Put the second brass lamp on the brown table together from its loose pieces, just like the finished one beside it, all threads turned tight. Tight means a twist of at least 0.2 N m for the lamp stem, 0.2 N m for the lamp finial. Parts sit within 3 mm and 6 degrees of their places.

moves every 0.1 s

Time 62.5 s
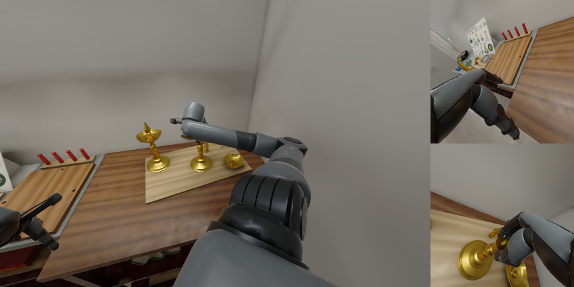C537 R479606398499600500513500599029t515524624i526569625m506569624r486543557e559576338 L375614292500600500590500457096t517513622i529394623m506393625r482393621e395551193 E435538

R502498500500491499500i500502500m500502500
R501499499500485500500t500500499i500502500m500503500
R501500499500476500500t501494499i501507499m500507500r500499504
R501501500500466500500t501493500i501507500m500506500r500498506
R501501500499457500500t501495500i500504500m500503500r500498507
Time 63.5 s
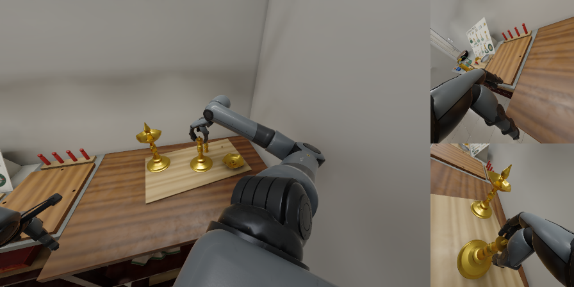C537 R480606399500600501407500537043t517517623i526576625m506576624r487541566e567577332 L375614292500600500590500457096t517513622i529394623m506393625r482393621e394551193 E435538

R500499500499448500500t500508500i499495500m500495500
R499499500499449500500t500509500i499495500m500495500
R500498500499453500500t500504500i499495500m500495500
R500498500499462500500t500503500i500495500m500495500
R500498499499478500500t500505499i500496499m500497499
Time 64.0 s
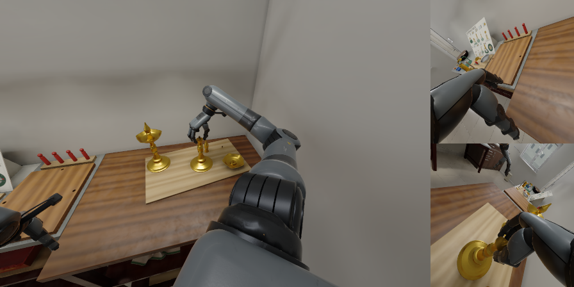C537 R480606399500600501412500452030t517523623i526570625m506570625r487541566e552571344 L375614292500600500590500457096t517513622i529394623m506393625r482393621e395551193 E435538

R501499499499493500500t502520494i499490497m500492496r500500498
Rt503533488i499484495m500487494r500500497
R501498499500500500500
R500498499500501500500t503531488i499483495m500485495r500500497
R500498499500510500500t504532487m500485494r500500497
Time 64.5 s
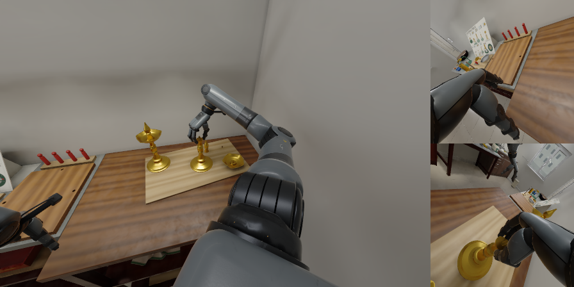C537 R480606399500600500415500447026t517526623i526569625m506569624r487541563e551571344 L375614292500600500590500457096t517513622i529394623m506393625r482393621e395551193 E435538

R500499499500520500500
R500499499500525500500m500484494r500500497
R500499499500526500500
R500499500500526500500
R499499500501525500500i499483495r500501498
